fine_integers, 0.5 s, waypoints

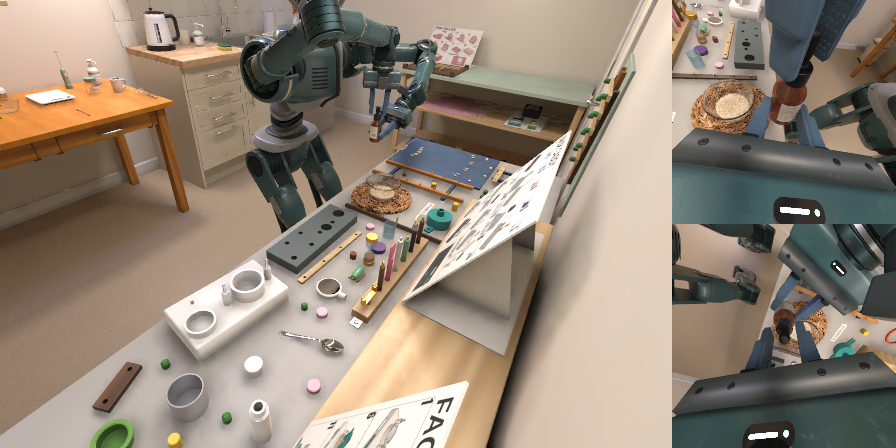R 319 -2 250, -1 0 -100, 82 57 -1, 31. L 321 5 171, -22 -85 -48, -97 25 -2, 35. Base. Camera 832 -1008 605, -44 68 -59, 82 57 4
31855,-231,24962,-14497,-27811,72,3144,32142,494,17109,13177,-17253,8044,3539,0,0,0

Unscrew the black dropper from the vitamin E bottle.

31876,-234,24916,-14440,-27832,69,644,32139,482,17120,13178,-17252,8057,36,7,-17,0
